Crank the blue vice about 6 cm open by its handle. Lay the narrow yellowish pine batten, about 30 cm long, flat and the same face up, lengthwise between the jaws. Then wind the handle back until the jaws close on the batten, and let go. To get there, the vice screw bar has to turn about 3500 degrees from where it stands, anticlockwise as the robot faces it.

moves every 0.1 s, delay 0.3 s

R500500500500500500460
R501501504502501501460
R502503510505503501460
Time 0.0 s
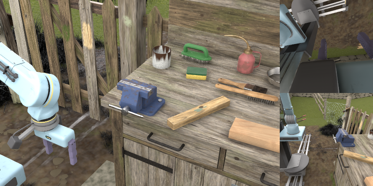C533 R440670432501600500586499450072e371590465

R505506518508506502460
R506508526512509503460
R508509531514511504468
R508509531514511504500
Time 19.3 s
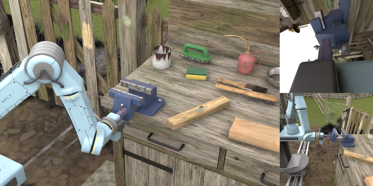C533 R485700525550500586500600500000e432624477

R499501498
R495501489
R490500479499500500500e498497482
R488497477494497500500e490489483
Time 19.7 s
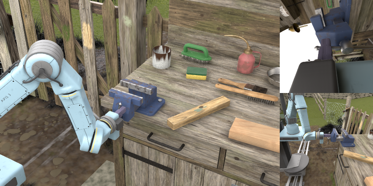C533 R485700524550500586500600500000e432624477

R489494480488493500500e482481493
R492488489484491500500
R495482496484491499500
R497479501484491499500
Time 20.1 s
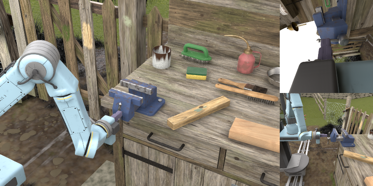C533 R480699515546508588500600490000e428619471

R499479504483491500500
R500480506483491500500
R501481508484492500500
R503483510484492500500
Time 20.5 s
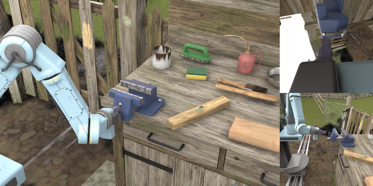C533 R479691515534531589504594466000e415608475

R504485513483491499500
R506488515483491499500
R507490518484491500500
R508494519484491500500
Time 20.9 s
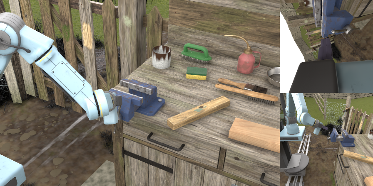C533 R480683520523553582510582444000e407603481

R509497519484491500500
R509499521483491500500
R509502520483492499500
R509502520484491499500
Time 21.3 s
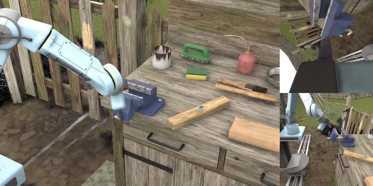C533 R483680528513572569520566427000e406603488

R510501519484491500500
R510501518484492500500
R509501519483491499500
R510501520483491499500
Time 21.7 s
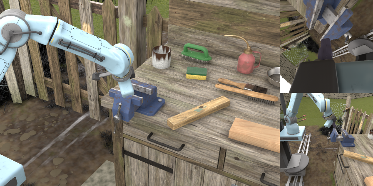C533 R487680536506587550531546417000e409608498

R510501519484492500500
R510501518483491500500
R510501518484491500500
R509500517486492500500
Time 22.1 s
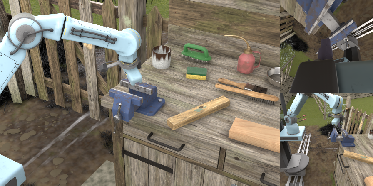C533 R491680545501596526542523412000e414616509

R508500514488493500500
R506500509491496500500
R503501505495498500500
R501500502
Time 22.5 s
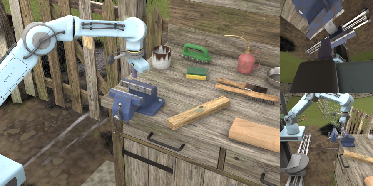C533 R495680552500600504553504415000e420627519

hold
hold
hold
hold
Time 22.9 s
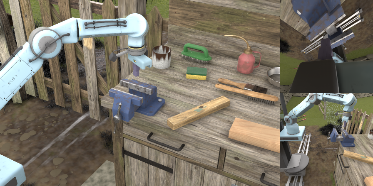C533 R496680554500600500554500416000e422630521

hold
hold
R500499500
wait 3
B500496500
B500486500
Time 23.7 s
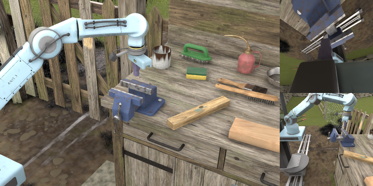C533 R496680554500600500554500416000e422630521

B500471500
B500457500
B500449500
B499447500
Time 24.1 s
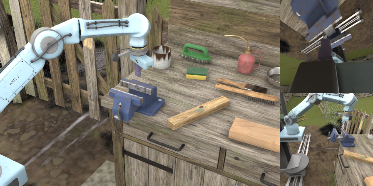C533 R501680551500600500554500416000e427630518

B499449500
B500457500
B500468500
B500483500
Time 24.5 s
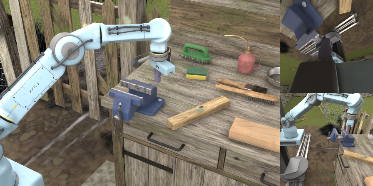C533 R521680538500600500554500416000e447630506

hold
hold
hold
hold
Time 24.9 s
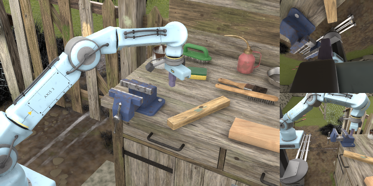C533 R529680534499600500554500416000e455630502

hold
hold
R504509502500500500540
R508520505500500500540
R512531508500500500540
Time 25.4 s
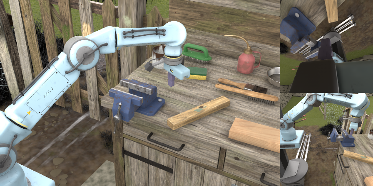C533 R529680534500600500554500416000e454630502

R514537509500500500540
R515538509500500500540
R515536508500500500540
R512528506
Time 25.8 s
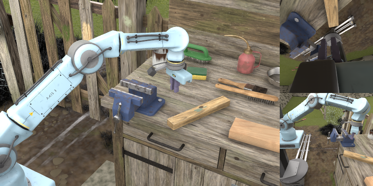C533 R533690537500600500554500416025e460639504

R507518504
R502508502
R501502501
hold
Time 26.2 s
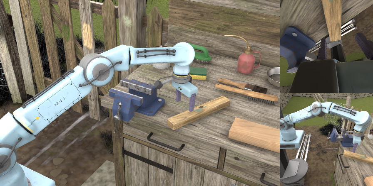C533 R538704540499600500554500416072e465650506

hold
R501508500
R501517501
R502524501
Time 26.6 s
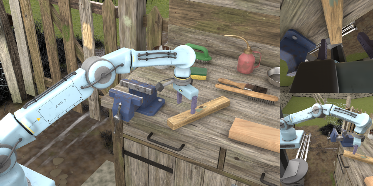C533 R539705541500600500554500416072e465650506

R502525501
R502523500
R502520498
R502515497
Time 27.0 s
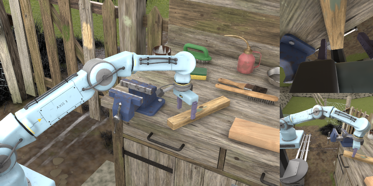C533 R540716541500600500554500416072e466654507

R502511498
R501506499
hold
hold
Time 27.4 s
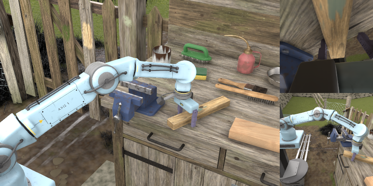C533 R541721540500600500554500416072e468657507

R500500500500500500460
R500500500500500500460
R500500500500500500460
R500500500500500500460
R500500500500500500460
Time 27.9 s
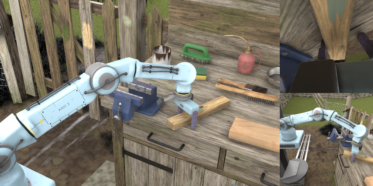C533 R541722540500600500554500416065e468657507

R500500500500500500490
R500500500500500500490
R500500500500500500490
hold
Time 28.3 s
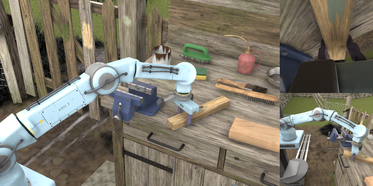C533 R541722540500600500554500416043e468657507

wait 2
R500490500
R500479500500501500500
R499471501500505499500
R498469502500510499500
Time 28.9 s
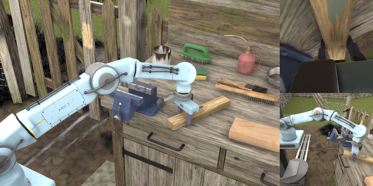C533 R541722540499600500554500416043e468656507

R497472503500514499500
R497475503500517499500
R496476503501518500500
R496477503500518500500
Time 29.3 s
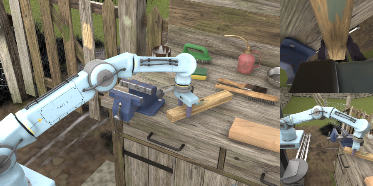C533 R540710540500600499545500411043e466652507

R495477504500518500500
R494478505500518499500
R492478506500518499500
R490480508500518500500
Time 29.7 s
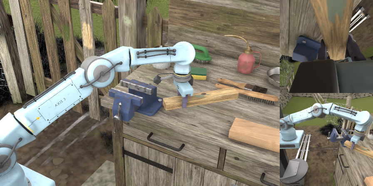C533 R538700542499600500518500402043e464649507

R489483509500518500500
R488483509500518499500
R485484510500517499500
R484487511499518500500
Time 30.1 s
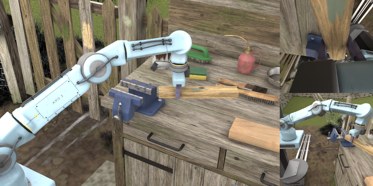C533 R534691545499600500490500401043e461646509

R485490511499517500500
R487492510500515500500
R489493508500511500500
R494496504499506499500
